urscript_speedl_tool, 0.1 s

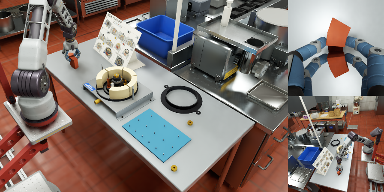R -472 944 1507, -11 98 17, 86 1 50, 30, tips 19 -23 147, 18 23 146, -18 24 146, -18 -22 146. Base. Camera 1012, 2 65 76, 100 -3 0

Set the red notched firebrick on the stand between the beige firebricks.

speedl(in_tool([0.000, 0.000, 0.000, 0.00, 0.00, 0.00]), a=5)
rq_move(230)
set_thumb([0.000, 0.073, -0.073])
set_index([0.000, -0.082, -0.114])
set_middle([0.000, -0.089, -0.124])
set_ring([0.000, 0.085, -0.116])
set_base([0.000, 0.000, 0.00])
